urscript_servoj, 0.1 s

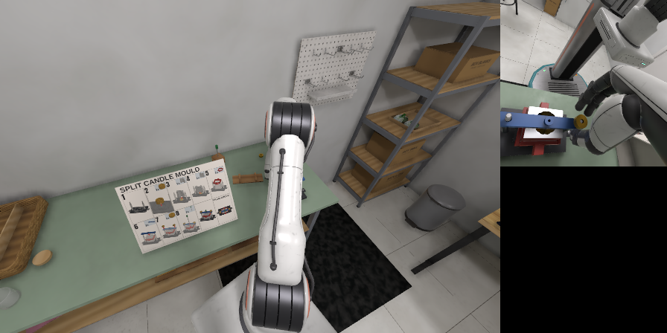R joints 42 42 83 -38 111 140, 403 -351 136, 2 0 -100, -79 61 -2, 37, tips 20 35 177, 34 94 178, 8 94 178, -14 58 85, -31 58 77. Torso joints 573. Base. Head -36 45. Camera -1 118 842, 57 -42 -70, -59 -81 0
servoj([0.7412, 0.7415, 1.4420, -0.6698, 1.9417, 2.4392])
rq_move(185)
set_thumb([0.020, 0.035, 0.177])
set_index([0.034, 0.094, 0.178])
set_middle([0.008, 0.094, 0.178])
set_ring([-0.014, 0.058, 0.085])
set_little([-0.031, 0.058, 0.077])
set_torso([0.573])
set_base([0.000, 0.000, 0.0000])
set_head([-0.6299, 0.7863])

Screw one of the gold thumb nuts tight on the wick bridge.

servoj([0.7404, 0.7333, 1.4549, -0.6662, 1.9359, 2.4430])
rq_move(186)
set_thumb([0.022, 0.037, 0.177])
set_index([0.034, 0.095, 0.178])
set_middle([0.009, 0.095, 0.178])
set_ring([-0.014, 0.057, 0.089])
set_little([-0.030, 0.056, 0.082])
set_base([0.000, 0.000, 0.0005])
